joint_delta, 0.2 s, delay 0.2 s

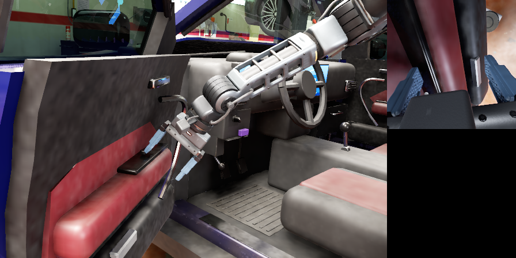R joints 19 75 -124 99 -144 32 -40, 766 327 749, 26 51 -82, -37 -73 -57, 94. Torso joints 371. Camera -65 461 1049, 94 -23 -24, -22 -97 6

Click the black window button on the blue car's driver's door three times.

R499496499493499497498500
